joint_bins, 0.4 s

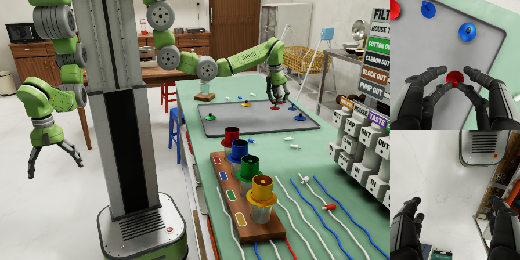R joints 18 -36 59 93 68 -158 -39, 358 -286 94, 0 0 -100, 0 100 0, 126, tips 18 -74 147, 18 74 147, -18 74 147, -18 -74 147. L joints 71 6 52 52 133 124 -114, 235 697 116, -1 18 -98, 100 3 0, 30, tips 19 23 147, 18 -23 146, -18 -12 148, -18 11 148. Torso joints 733. Base. Camera 1279 -163 579, -84 34 -42, 39 92 -4

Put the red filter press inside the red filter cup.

128 128 128 128 128 128 128 255 128 128 128 128 128 128 128 128 128 128 128 128 96 80 168 155 107 159 107 62 128 128 128 128 128 128 128 128 128 128 128 128 128 128 128 128
